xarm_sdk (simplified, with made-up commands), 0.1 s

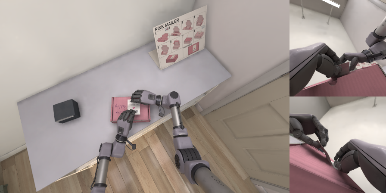R 477 54 864, 15 79 -59, 10 58 81, 1, tips 16 46 121, 22 61 125, 5 61 126, -12 62 121, -31 63 110. L 395 57 883, 85 -43 -31, -36 -5 -93, 2, tips 15 -39 123, 21 -55 125, 5 -56 125, -11 -52 121, -29 -53 110. Base. Camera 216 -2 1605, 36 -1 -93, -3 -100 0
right.set_servo_cartesian([476.7, 54.2, 864.0, 126.2, 0.3, 169.4])
right.set_gripper_position(5)
right.move_thumb(16.2, 45.7, 120.5)
right.move_index(21.7, 61.5, 125.5)
right.move_middle(5.0, 61.1, 125.6)
right.move_ring(-12.1, 62.1, 121.4)
right.move_little(-31.4, 62.8, 109.5)
left.set_servo_cartesian([395.3, 56.5, 882.9, -108.1, -11.1, -113.1])
left.set_gripper_position(17)
left.move_thumb(14.7, -38.8, 123.1)
left.move_index(21.1, -55.2, 125.1)
left.move_middle(5.0, -56.4, 124.8)
left.move_ring(-11.2, -52.0, 120.5)
left.move_little(-29.3, -53.1, 109.6)
base.move(0.0, 0.0, 0.0)

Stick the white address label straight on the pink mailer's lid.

right.set_servo_cartesian([473.8, 57.1, 857.2, 126.1, 0.1, 169.4])
right.set_gripper_position(209)
right.move_thumb(14.2, 21.7, 126.5)
right.move_index(21.6, 61.5, 125.5)
right.move_middle(5.0, 61.3, 125.6)
right.move_ring(-12.5, 62.0, 121.4)
right.move_little(-31.0, 62.8, 109.5)
left.set_servo_cartesian([393.8, 56.6, 884.2, -108.2, -11.1, -113.1])
left.set_gripper_position(216)
left.move_thumb(15.7, -23.8, 124.1)
left.move_index(22.2, -65.2, 125.1)
left.move_middle(5.0, -65.4, 124.8)
left.move_ring(-12.2, -62.0, 120.5)
left.move_little(-32.3, -65.1, 109.6)
